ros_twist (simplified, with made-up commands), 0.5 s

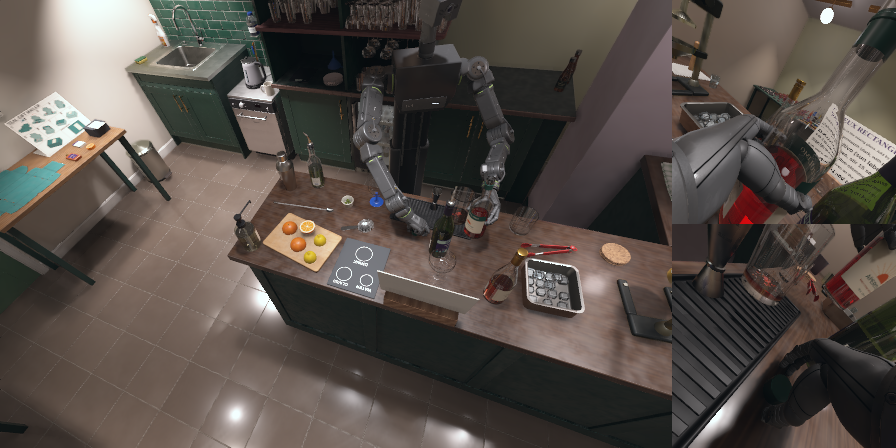R 619 -78 13, 1 0 -100, 34 94 0, 53, tips 12 7 104, 20 74 105, 5 70 106, -8 34 53, -18 33 47. L 701 115 207, 54 -77 -33, -82 -57 -3, 70, tips 12 5 104, 17 -83 106, 3 -74 106, -12 -76 102, -23 -79 90. Base. Camera 1430 -316 1141, -61 -8 -79, 0 99 -10

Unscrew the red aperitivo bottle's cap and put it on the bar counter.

right_twist: {linear: {x: -0.002, y: 0.002, z: 0.064}, angular: {x: 0.08, y: 0.03, z: -0.05}}
right_gripper: {position: 0.058}
right_thumb: {thumb_x: 0.000, thumb_y: -0.008, thumb_z: 0.000}
right_index: {index_x: 0.000, index_y: 0.005, index_z: 0.000}
right_middle: {middle_x: 0.002, middle_y: 0.008, middle_z: -0.002}
right_ring: {ring_x: 0.000, ring_y: 0.000, ring_z: 0.002}
right_little: {little_x: -0.001, little_y: 0.000, little_z: 0.002}
left_twist: {linear: {x: 0.000, y: 0.000, z: 0.000}, angular: {x: 0.00, y: 0.00, z: 0.00}}
left_gripper: {position: 0.055}
left_thumb: {thumb_x: 0.000, thumb_y: 0.000, thumb_z: 0.000}
left_index: {index_x: 0.000, index_y: 0.000, index_z: 0.000}
left_middle: {middle_x: 0.000, middle_y: 0.000, middle_z: 0.000}
left_ring: {ring_x: 0.000, ring_y: 0.000, ring_z: 0.000}
left_little: {little_x: 0.000, little_y: 0.000, little_z: 0.000}
cmd_vel: {linear: {x: 0.000, y: 0.000}, angular: {z: 0.000}}
